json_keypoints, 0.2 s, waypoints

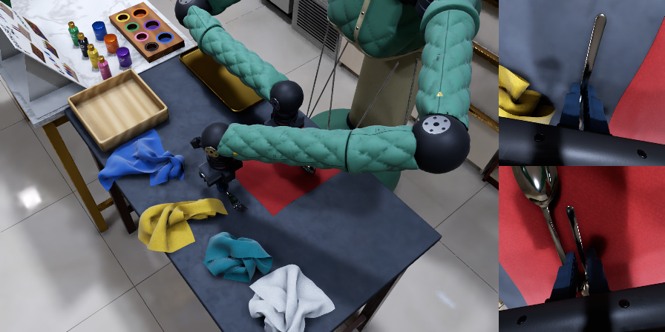R 565 219 17, 0 0 -100, 100 4 0, 13. L 788 252 14, 0 0 -100, -99 -11 0, 7. Base. Camera 1094 902 1104, -30 -50 -81, -86 52 0
{"right": {"points": [565.1, 219.9, 137.4, 548.0, 218.7, 17.5, 581.5, 220.1, 17.4]}, "left": {"points": [788.5, 252.5, 133.7, 775.1, 250.7, 13.7, 801.8, 253.8, 13.7]}, "base": [0.0, 0.0, 0.000]}

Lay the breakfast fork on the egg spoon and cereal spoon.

{"right": {"points": [564.9, 219.8, 137.4, 548.0, 218.7, 17.5, 581.4, 220.1, 17.4]}, "left": {"points": [788.4, 252.4, 133.7, 778.5, 251.1, 13.7, 798.3, 253.4, 13.7]}}
